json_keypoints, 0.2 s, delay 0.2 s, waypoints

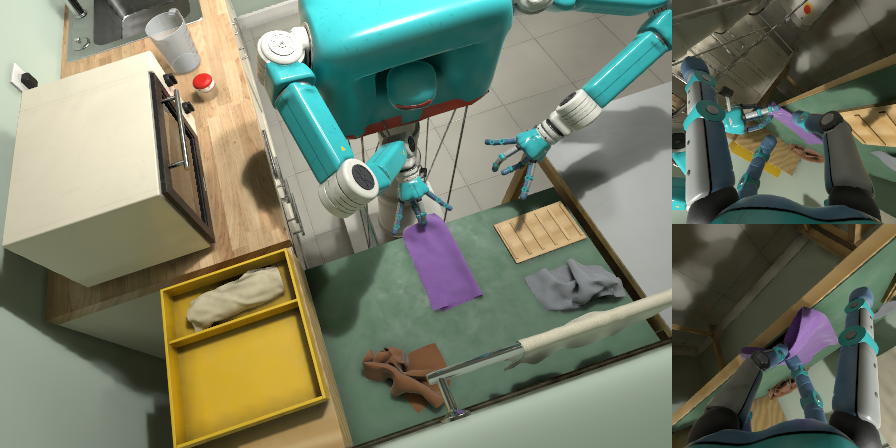R 298 -35 780, 66 8 -75, 74 8 66, 0, tips 0 -3 125, 85 0 118, 0 11 125, -81 0 120. L 263 189 863, 2 -70 -72, 0 72 -70, 28, tips 0 21 123, 91 0 113, 0 -21 123, -96 0 109. Base. Camera 774 -262 1773, -48 0 -88, 25 96 -14
{"right": {"points": [219.0, -44.6, 870.0, 290.4, -35.8, 773.5, 305.6, -34.3, 787.0], "thumb": [0.0, -3.3, 124.9], "index": [84.9, 0.0, 117.6], "middle": [0.0, 10.5, 125.0], "ring": [-80.7, 0.0, 120.2]}, "left": {"points": [259.9, 273.2, 949.3, 262.8, 206.7, 846.5, 262.5, 172.1, 880.3], "thumb": [0.0, 20.7, 123.4], "index": [91.5, 0.0, 112.6], "middle": [0.0, -21.2, 123.0], "ring": [-96.1, 0.0, 108.5]}, "base": [0.0, 0.0, 0.000]}

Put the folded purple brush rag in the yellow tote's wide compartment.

{"right": {"points": [228.5, -47.0, 900.0, 300.2, -38.3, 803.6, 315.1, -36.8, 816.9], "thumb": [0.0, 19.0, 109.3], "index": [85.3, 0.0, 117.1], "middle": [0.0, -19.9, 102.6], "ring": [-84.5, 0.0, 117.5]}, "left": {"points": [259.5, 272.9, 949.4, 263.0, 206.6, 846.6, 263.0, 171.7, 880.6], "thumb": [0.0, 20.8, 122.5], "index": [95.7, 0.0, 108.7], "middle": [0.0, -21.3, 122.7], "ring": [-96.5, 0.0, 108.5]}, "base": [-0.6, 0.0, 0.000]}
